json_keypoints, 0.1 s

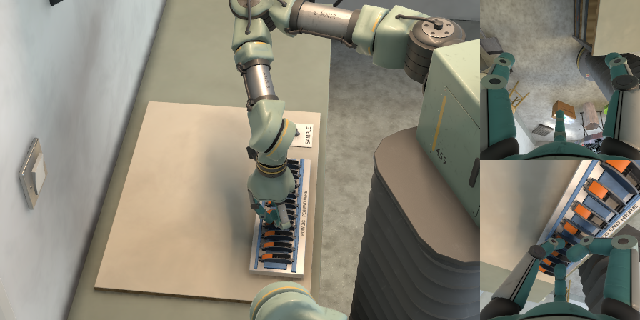R 347 -236 875, 0 0 -100, -92 40 0, 10, tips 0 1 146, 16 10 109, -16 10 108. L 522 292 1106, 0 0 -100, 0 -100 0, 142, tips 0 82 147, 71 -41 147, -71 -41 147. Base. Camera 722 750 2113, -21 -67 -71, -95 31 -1
{"right": {"points": [346.4, -235.7, 994.9, 360.6, -241.6, 875.0, 333.2, -229.6, 874.9], "thumb": [0.0, 1.1, 146.2], "index": [16.4, 9.5, 108.7], "middle": [-16.2, 9.8, 108.3]}, "left": {"points": [522.3, 292.2, 1225.8, 522.1, 211.1, 1105.8, 522.1, 373.2, 1105.8], "thumb": [0.0, 82.0, 146.6], "index": [71.1, -41.0, 146.5], "middle": [-71.1, -41.0, 146.5]}, "base": [0.0, 0.0, 0.000]}

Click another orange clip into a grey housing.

{"right": {"points": [345.5, -235.3, 985.8, 359.2, -241.1, 865.9, 332.3, -229.3, 865.8], "thumb": [0.0, -0.1, 147.4], "index": [16.0, 8.9, 108.9], "middle": [-16.3, 9.9, 108.8]}, "left": {"points": [522.3, 292.3, 1225.6, 522.0, 211.1, 1105.7, 522.1, 373.2, 1105.6]}, "base": [-0.1, 0.0, 0.000]}
